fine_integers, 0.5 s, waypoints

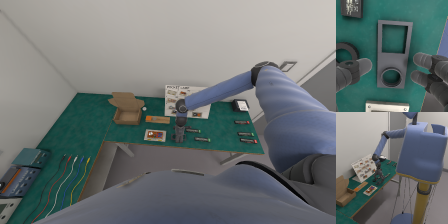R 499 -131 40, -1 -1 -100, -99 13 1, 62, tips 0 -43 169, 15 42 171, -15 42 171. Base. Head -5 55. Camera 129 -12 935, 57 -5 -82, -9 -100 0
49853,-13140,3996,20691,-23508,-22,6212,0,-4274,16926,1517,4182,17067,-1517,4193,17069,0,0,0,-866,9601

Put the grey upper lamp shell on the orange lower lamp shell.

49764,-12921,1841,20745,-23542,55,6240,0,-4282,16947,1517,4217,17073,-1517,4228,17076,1,2,0,-871,9598
